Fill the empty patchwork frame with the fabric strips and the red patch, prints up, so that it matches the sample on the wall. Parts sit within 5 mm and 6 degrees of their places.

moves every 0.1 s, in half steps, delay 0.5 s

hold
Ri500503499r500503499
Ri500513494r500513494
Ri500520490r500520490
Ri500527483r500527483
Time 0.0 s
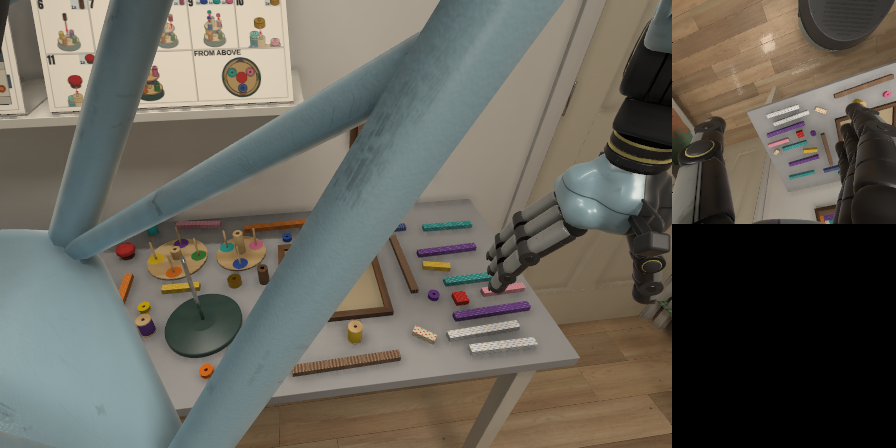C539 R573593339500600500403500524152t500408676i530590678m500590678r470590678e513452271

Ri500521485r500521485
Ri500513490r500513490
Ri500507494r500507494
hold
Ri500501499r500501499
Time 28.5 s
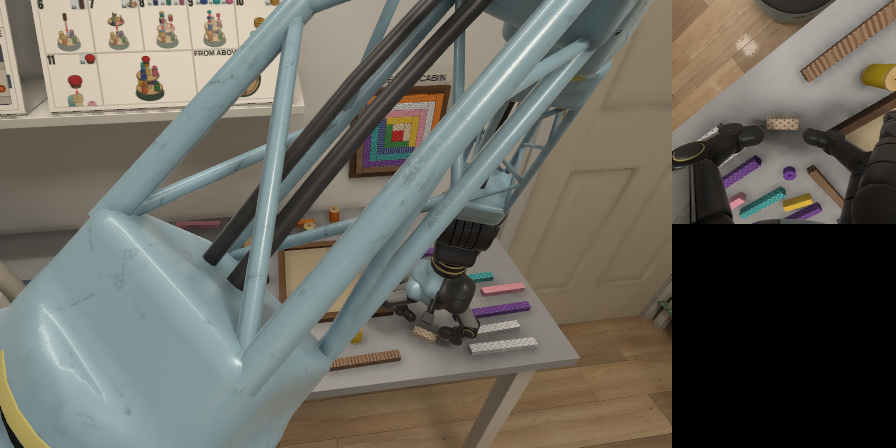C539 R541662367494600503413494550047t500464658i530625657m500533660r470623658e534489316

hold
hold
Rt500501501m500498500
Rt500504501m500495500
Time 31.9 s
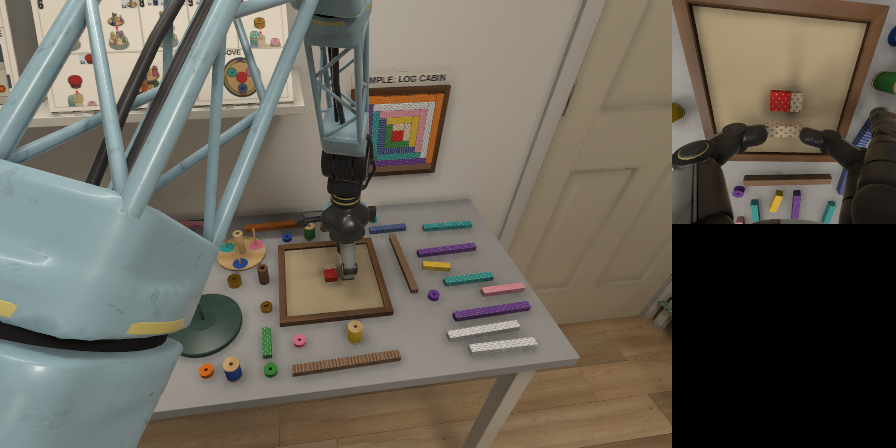C539 R500658410499600505486495599039t500467658i530614665m500529661r470615665e489490348

hold
hold
hold
R502506498498500504500
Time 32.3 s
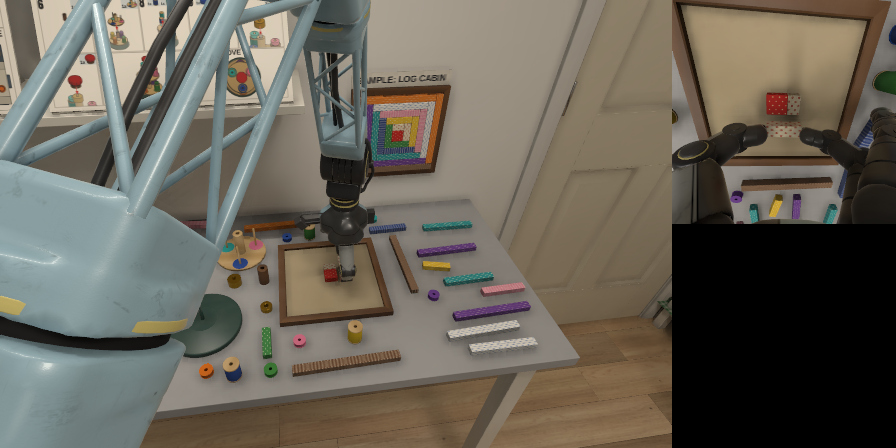C539 R500659410499600505486495599039t500467658i530615665m500529661r470615665e489490348

R502512498498500508500
R502520498
R498522500500498504500
R494518500
R496510500
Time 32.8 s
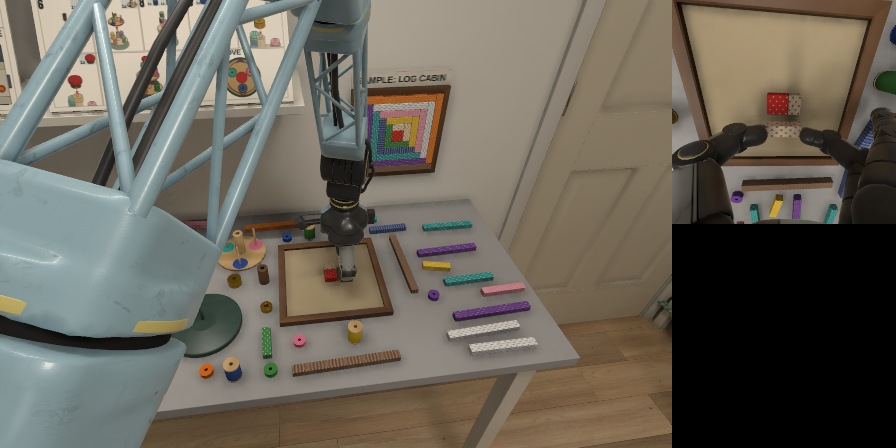C539 R499659410499600505486495599039t500467658i530615665m500529661r470616664e490490348

R494502498
hold
R500500500
hold
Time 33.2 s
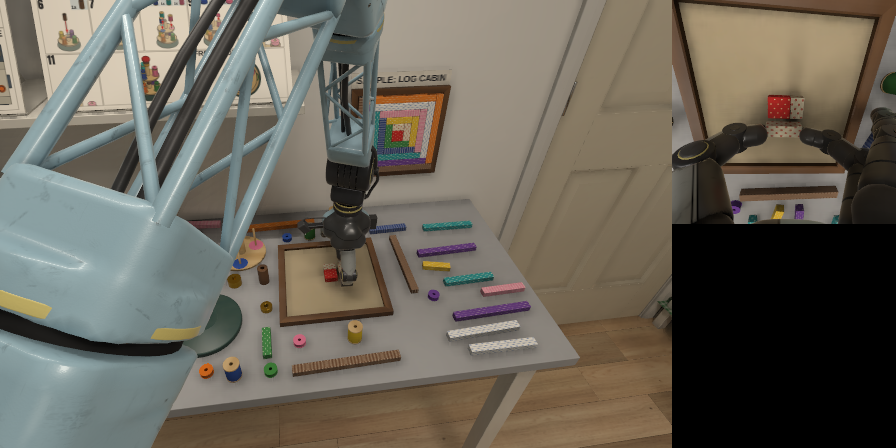C539 R499663410495600504486495599039t500467658i530615665m500529661r470616664e494494349

hold
hold
hold
hold
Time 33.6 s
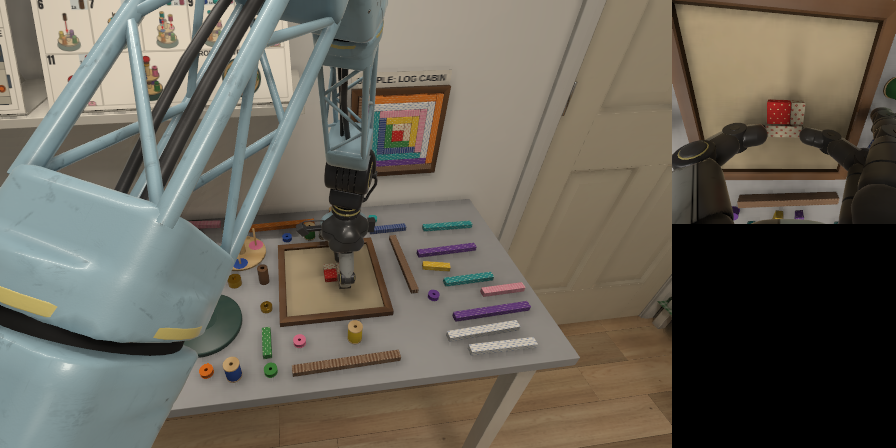C539 R499664409495600504486495599039t500467658i530615665m500529661r470616664e494494350

hold
R500500502
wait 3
Rt500501500m500499499
R500502498t500501500m500499500
Rt500499500m500501500
R500496500
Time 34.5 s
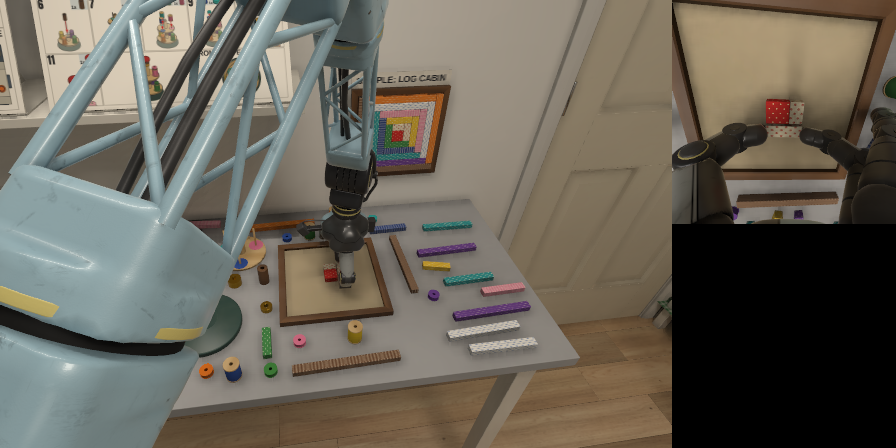C539 R499664410495600504486495599039t500467658i530615665m500529661r470616664e494494350

R496478498500502500500t500498500m500502500
R492458494502504498500t500496500i500504497m500504500r500504497
R483434479502512498500t500497500i500507495r500506495
R470420460500522498500i500508494r500507494
R453424437498534498500
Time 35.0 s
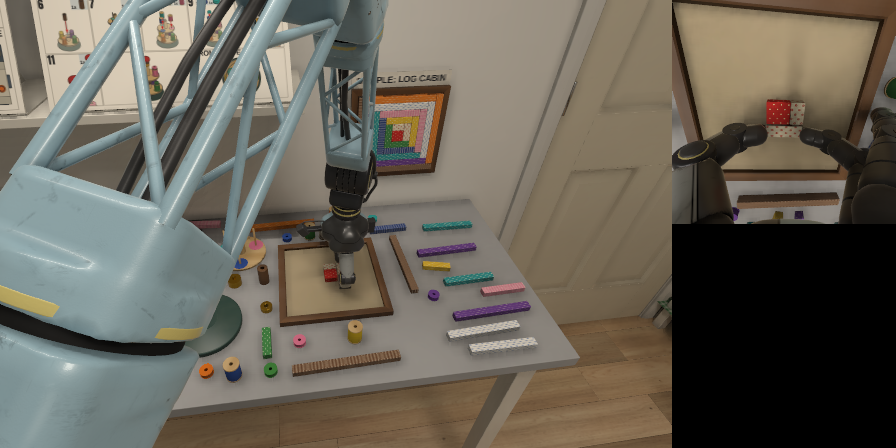C539 R499664410495600504486495599039t500467658i530615665m500530661r470616664e494494350

R440440421498542498500i500503498r500503497
R433456414498548496500
R431468414498550496500r500501499
R428478422496548496500i500501499
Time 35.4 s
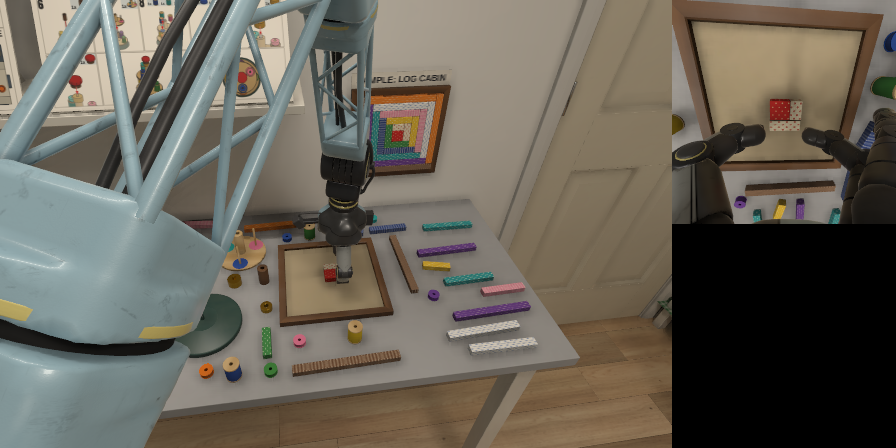C539 R496653406496600506492494600046t500464658i530620661m500533661r470620661e488482343

R430486428496546496500e413470473
R427490434496544496500e429476474
R425492436496544498500e437480477
R425494440496544498500e439484477
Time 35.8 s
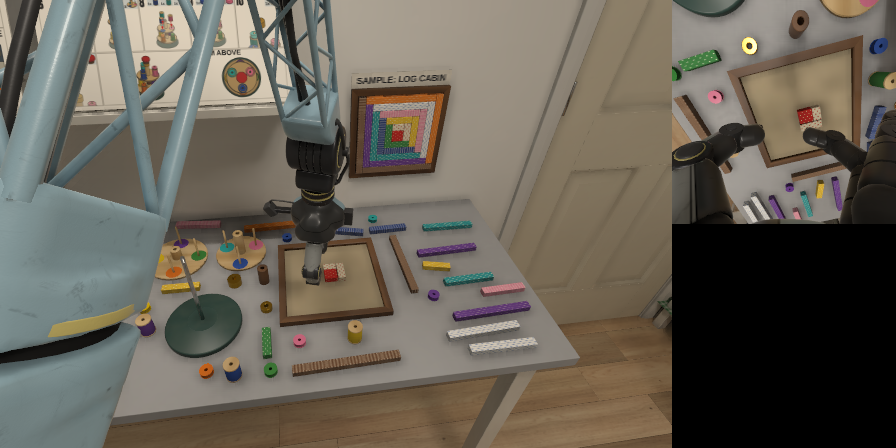C539 R483641390500600506525494597047t500464658i530624658m500534661r470624657e469467333

R421496444496544496500e441488479
R419498446494544496500e445492481
R417500449494546498500e443494483
R414502455496546500500e435498484
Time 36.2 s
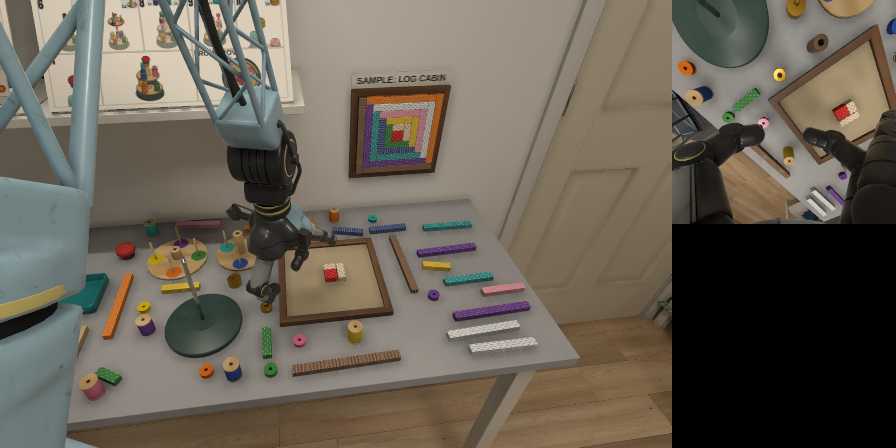C539 R466638373505600503560494580047t500464658i530623658m500534661r470624657e453461327

R410504457496546500500e431502484
R404506461494548500500e427506484
R396510462494550500500e425510484
R390514464496552500500e425514488
